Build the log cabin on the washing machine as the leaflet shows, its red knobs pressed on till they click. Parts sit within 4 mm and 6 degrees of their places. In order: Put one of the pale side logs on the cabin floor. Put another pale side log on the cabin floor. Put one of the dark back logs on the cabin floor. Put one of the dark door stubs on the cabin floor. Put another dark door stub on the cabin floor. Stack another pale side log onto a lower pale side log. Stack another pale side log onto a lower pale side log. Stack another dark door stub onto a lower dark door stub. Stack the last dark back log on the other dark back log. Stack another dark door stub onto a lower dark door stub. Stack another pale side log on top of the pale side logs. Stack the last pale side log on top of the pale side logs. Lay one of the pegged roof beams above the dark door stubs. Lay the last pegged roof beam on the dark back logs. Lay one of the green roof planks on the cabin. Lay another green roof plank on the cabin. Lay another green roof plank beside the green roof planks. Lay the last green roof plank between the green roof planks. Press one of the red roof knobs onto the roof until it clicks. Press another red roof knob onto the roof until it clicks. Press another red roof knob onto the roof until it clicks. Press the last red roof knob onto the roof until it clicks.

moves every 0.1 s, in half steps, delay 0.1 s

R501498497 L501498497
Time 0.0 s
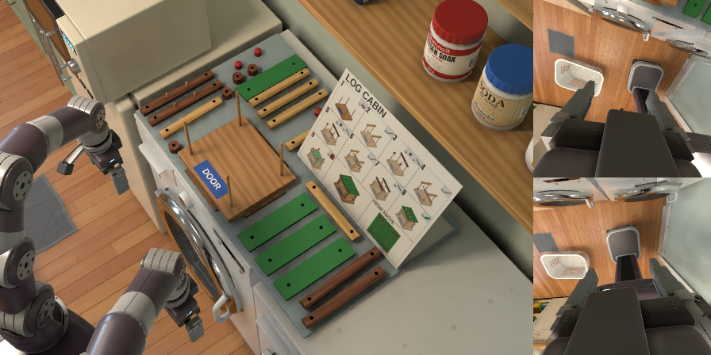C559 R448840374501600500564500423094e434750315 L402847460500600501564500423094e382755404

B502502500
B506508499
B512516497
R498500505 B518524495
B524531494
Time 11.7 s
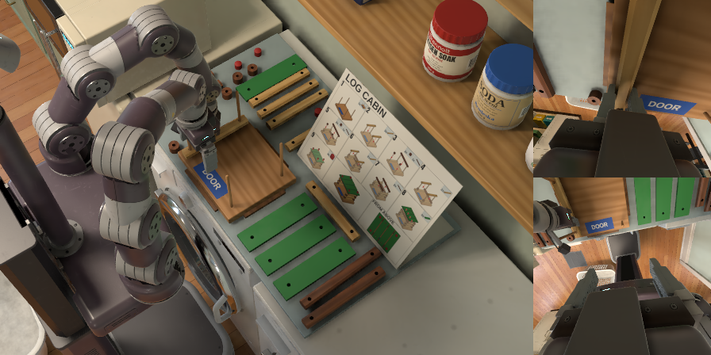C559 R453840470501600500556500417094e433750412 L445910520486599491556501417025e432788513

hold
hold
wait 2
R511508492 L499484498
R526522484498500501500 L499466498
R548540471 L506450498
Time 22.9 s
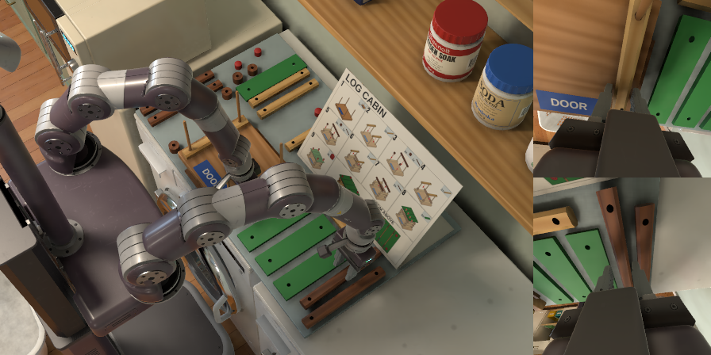C559 R536909426486599490558500419035e500799420 L477910482509599506556500417035e442790479

R497536500
R497528500
R498520501
hold
hold
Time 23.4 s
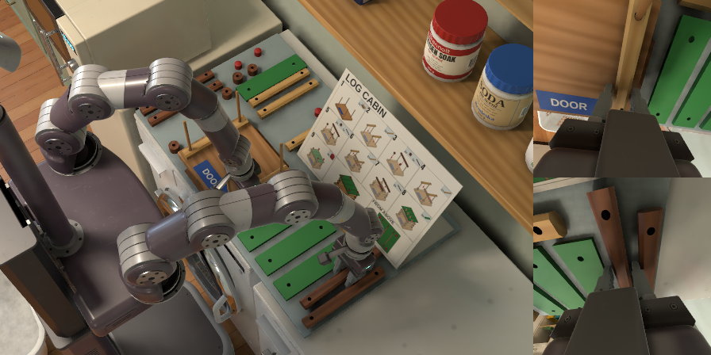C559 R537917426486598490558500419035e503806421 L477910482509599506556500417035e442790479

hold
R496498501499500498465
hold
R497498500
hold
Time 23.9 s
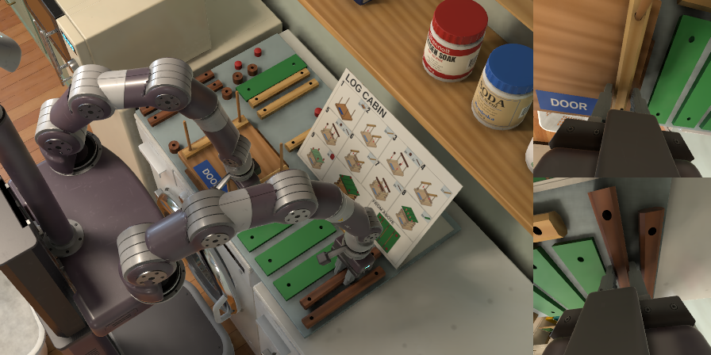C559 R537917426486599490559500419025e502806421 L477910482509599506556500417035e442790479

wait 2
R498480501 L498482501
R498460501 L498464504
R496430508502504496500 L500446510499496498500
R488410518503508493500 L505432521498490497500
R477404543505518489500 L513416540497478495500
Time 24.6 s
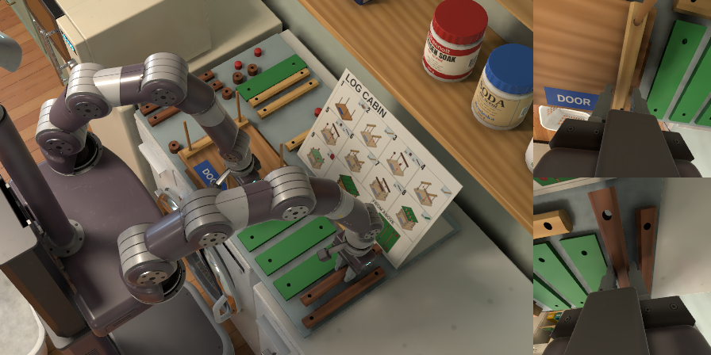C559 R537910426487599490558499418025e500800420 L478904483509599506557500418035e440786479

R464408567507530485500 L519406555495466493500
R456418587512542482500 L524410572494452492500
R452426595515548482500 L526422582492440489500
R449430597520550486500 L526448592489432488500
R447430598522552489500 L526472599486430488503
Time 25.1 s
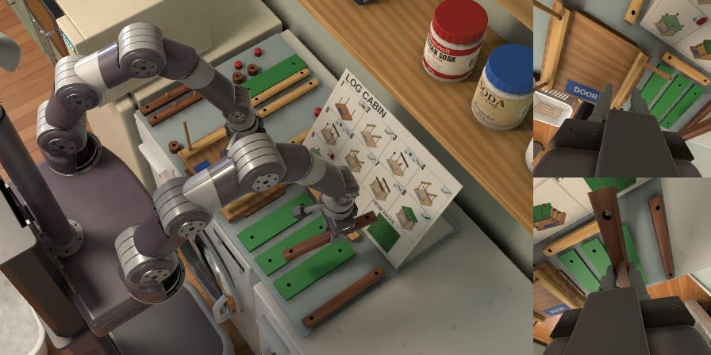C559 R528888444501600500532500405025e485779425 L483882498515599505581491443035e430773488

R447430598522552497500 L524494603485428486500
R445432600521552502500 L518506605485428486503
R445430600520550508500 L513516606484428487500
R444430598518550512500 L511518605482430488500
R442432598514552517500 L505522604482430488500
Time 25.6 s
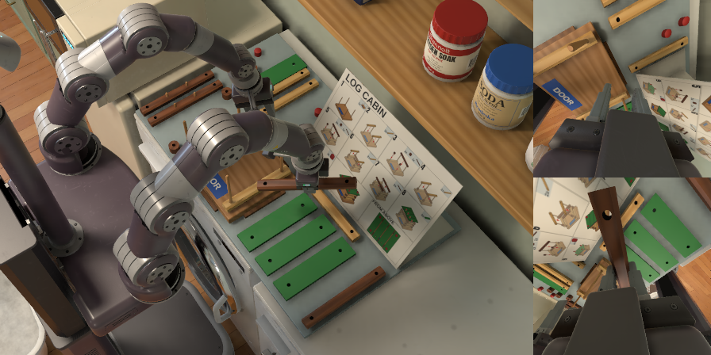C559 R515870469508598516486517402025e469767430 L489880525523597503597477505039e430776503

R440436599511552522500 L501526602481430487500
R438444600505552524500 L497530603479430488500
R436456604498552526500 L491534602478430489500
R435476605496552525500 L485538601476430490500
R435494602493548522500 L480540600475430488500
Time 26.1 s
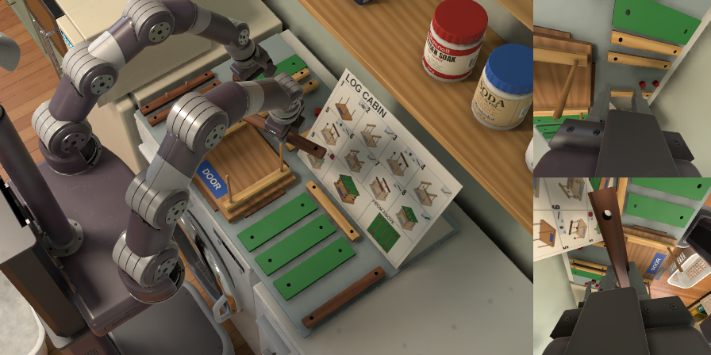C559 R500856494499598520441515421025e461765437 L489887552532595501572475565039e430787520

R443522586493540517500 L475540601473432490500
R457544567494528512500 L470540600474436491500
R473558538496516508500 L469542598477444492500
R485558518498508504500 L469544591481454494500
R495546503 L473538573487466495500
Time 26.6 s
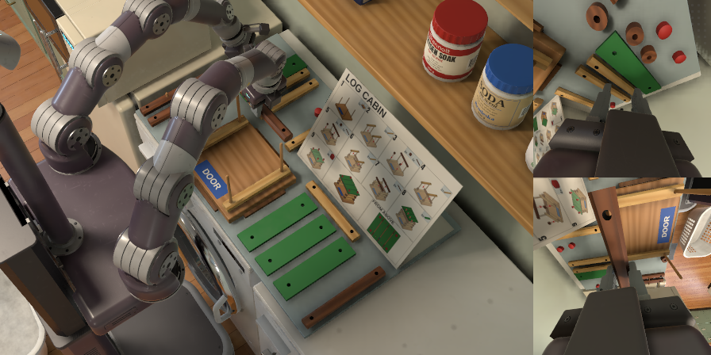C559 R487862515491598515418501442025e461775452 L483897578540592499522492597039e425802537

R498530497 L481532553492478496500
R499514496 L490526527
L495524506500498500500
L499514498
hold
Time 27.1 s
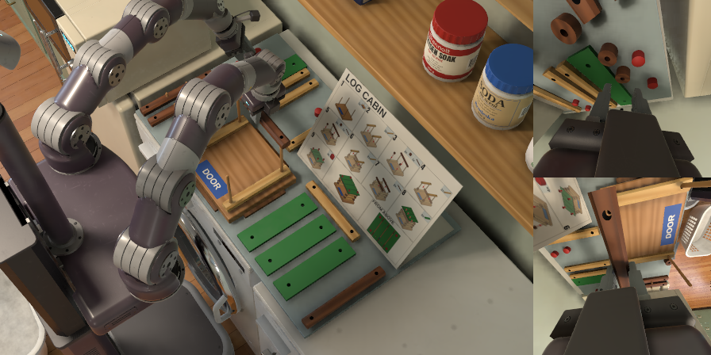C559 R487870515491598515418501443025e462779455 L478906591542591498505499600039e422814544

hold
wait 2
L499496496
R501498494 L501496494
hold
L501498494
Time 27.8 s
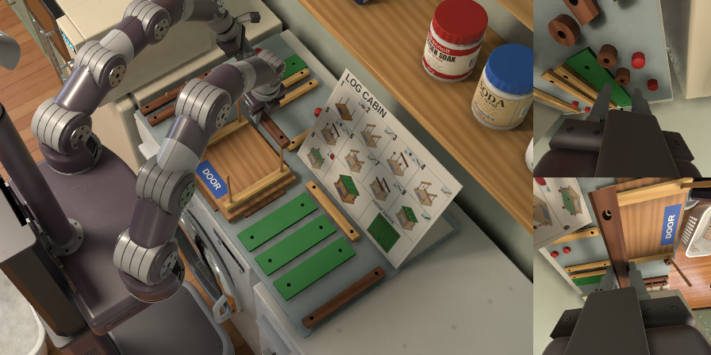C559 R487870515491598515418501443025e462779455 L479906591542591499505499600039e422815544

hold
R498498497
hold
R498502497
R497506500
R497508500
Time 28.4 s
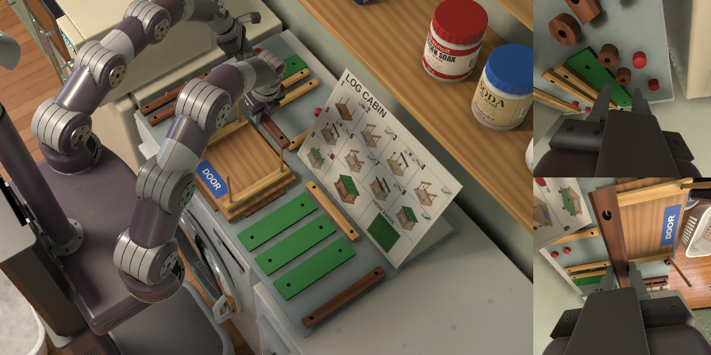C559 R487870515491598515418501443025e462779455 L479907590542591499505499600039e422815544

R499508498500502500500
R499508496
R499508496
R499506496 L498496497
R499508496
